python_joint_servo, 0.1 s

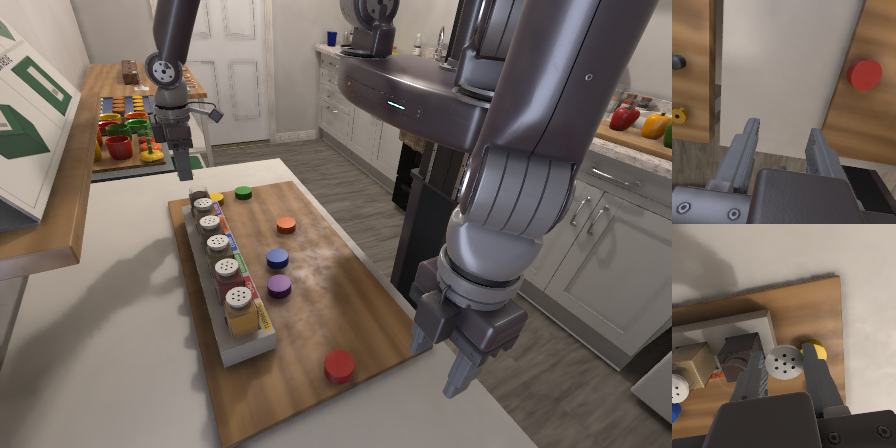R joints 8 52 26 80 -1 22 -7, 484 -253 135, 1 -1 -100, 0 -100 1, 36. L joints 42 37 29 108 -2 5 -40, 298 400 164, 0 0 -100, 0 -100 0, 47. Torso joints 873. Base. Camera 525 525 495, -43 -71 -57, -88 47 7
right.servo_j([0.146, 0.906, 0.446, 1.394, -0.026, 0.382, -0.118])
right.gripper.move(0.036)
left.servo_j([0.727, 0.653, 0.509, 1.884, -0.037, 0.092, -0.690])
left.gripper.move(0.047)
torso.move(0.873)
base.move(0.000, 0.000, 0.000)

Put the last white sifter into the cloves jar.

right.servo_j([0.041, 0.799, 0.466, 1.488, -0.009, 0.388, -0.030])
right.gripper.move(0.032)
left.servo_j([0.725, 0.652, 0.509, 1.885, -0.038, 0.093, -0.688])
